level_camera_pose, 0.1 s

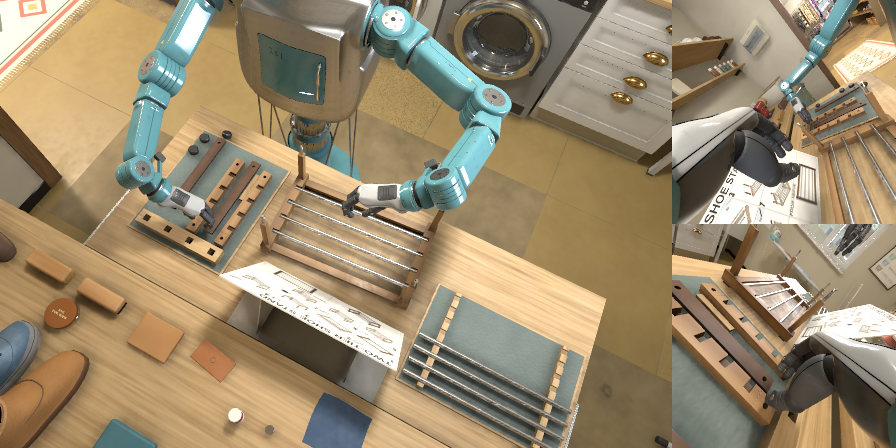R -305 1204 579, 8 100 -2, 94 -8 -34, 32, tips 15 23 125, 21 70 126, 4 70 126. L 104 988 503, -30 95 2, 95 30 -5, 19, tips 15 -30 124, 21 -64 125, 4 -64 125. Base. Camera 1271, 5 90 43, 100 -5 0
R424801395508600498594492466032t500500500i500500500m500500500 L526747376470595502595530495019t500500500i500500500m500500500 B500500500

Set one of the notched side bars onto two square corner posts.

R423805392507600497593492465032t500499500 Lt500501500
